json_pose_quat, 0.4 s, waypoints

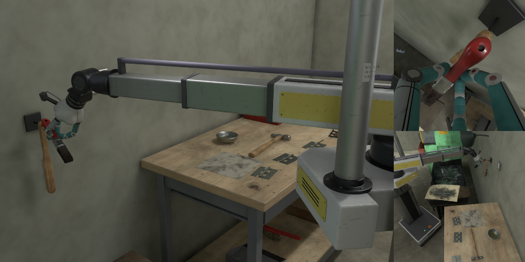R 576 877 281, 33 55 -77, 84 -54 -3, 15, tips 0 -26 146, 5 7 142, -10 7 143. Camera -737 511 722, 94 -7 -33, -8 -100 -2
{"arm": {"position": [0.576, 0.877, 0.281], "rotation": [0.172, -0.828, -0.446, -0.291], "gripper": 0.015, "thumb": [0.000, -0.026, 0.146], "index": [0.005, 0.007, 0.142], "middle": [-0.010, 0.007, 0.143]}}

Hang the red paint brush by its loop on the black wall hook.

{"arm": {"position": [0.575, 0.892, 0.270], "rotation": [0.195, -0.881, -0.363, -0.231], "gripper": 0.000, "thumb": [0.000, 0.003, 0.131], "index": [0.004, -0.014, 0.135], "middle": [-0.013, -0.007, 0.140]}}
